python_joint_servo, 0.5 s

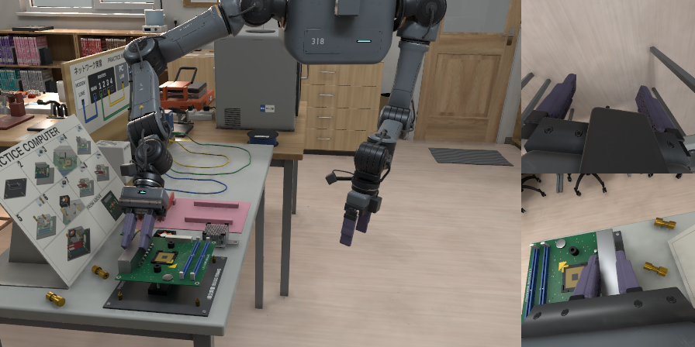R joints 7 69 -36 89 -9 -24 -98, 546 -543 866, 74 -16 -66, -21 -98 0, 26. L joints 1 -7 -28 90 -6 -91 84, 390 -17 779, 1 -12 -99, 77 -63 9, 94. Torso joints 478. Base. Camera 1406 -369 1360, -92 10 -37, 10 99 1
right.servo_j([0.126, 1.198, -0.626, 1.552, -0.149, -0.414, -1.702])
right.gripper.move(0.026)
left.servo_j([0.016, -0.128, -0.493, 1.577, -0.101, -1.583, 1.472])
left.gripper.move(0.094)
torso.move(0.478)
base.move(0.000, 0.000, 0.000)

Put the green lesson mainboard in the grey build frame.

right.servo_j([0.143, 1.187, -0.625, 1.535, -0.160, -0.407, -1.708])
right.gripper.move(0.000)
left.servo_j([0.017, -0.129, -0.492, 1.575, -0.101, -1.583, 1.471])
